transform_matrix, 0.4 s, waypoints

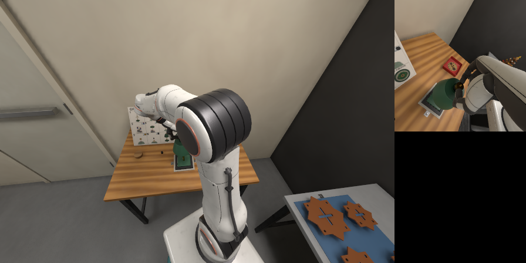R 521 -63 247, 1 1 -100, -24 -97 -1, 9, tips 25 45 154, 25 87 156, 9 64 89, -14 60 80, -31 59 72. Camera 14 116 797, 64 -36 -68, -49 -87 0
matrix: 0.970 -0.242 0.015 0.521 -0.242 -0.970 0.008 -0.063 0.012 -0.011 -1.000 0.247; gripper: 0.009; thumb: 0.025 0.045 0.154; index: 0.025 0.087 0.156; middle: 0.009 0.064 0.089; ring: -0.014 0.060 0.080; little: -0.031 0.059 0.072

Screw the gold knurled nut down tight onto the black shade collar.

matrix: 0.459 -0.888 -0.002 0.523 -0.888 -0.459 0.010 -0.059 -0.009 -0.003 -1.000 0.245; gripper: 0.000; thumb: 0.025 0.050 0.152; index: 0.026 0.082 0.154; ring: -0.014 0.060 0.079; little: -0.030 0.059 0.073
